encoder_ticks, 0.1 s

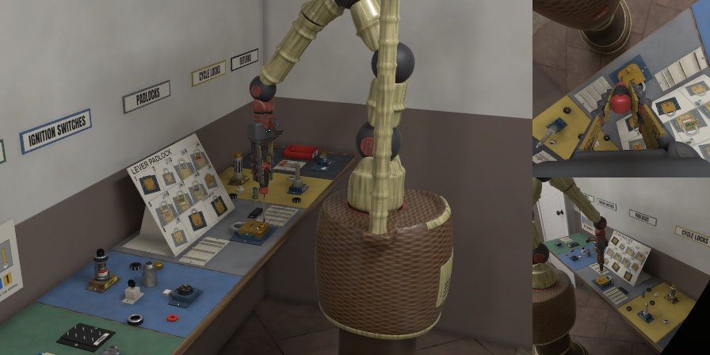R joints 8 -8 31 119 0 38 22, 410 -49 200, -1 0 -100, 49 87 0, 31. Torso joints 258. Base. Camera -412 1736 892, 39 -86 -34, -91 -41 0
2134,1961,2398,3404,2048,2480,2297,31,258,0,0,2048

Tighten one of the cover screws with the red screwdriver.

2133,1961,2400,3405,2049,2479,2411,22,258,0,0,2048
